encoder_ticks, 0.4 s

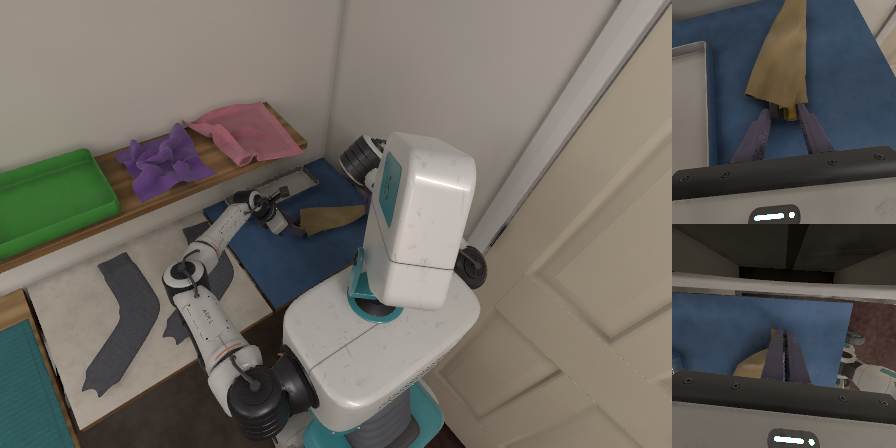R joints 118 -17 135 98 -119 -52 33, 458 -384 45, 0 -5 -100, -100 5 -1, 4. L joints 78 4 -92 59 -71 53 -49, 530 -147 20, -3 -62 -79, -100 5 0, 44. Torso joints 294. Base. Camera -114 309 1020, 45 -44 -77, -58 -80 12
3396,1849,3581,3166,695,1454,2419,4,2933,2099,1001,2721,1238,2648,1496,44,294,0,0,2048

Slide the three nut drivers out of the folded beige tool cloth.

3396,1849,3581,3166,695,1454,2419,5,2932,2110,1003,2729,1238,2648,1493,39,294,0,0,2048
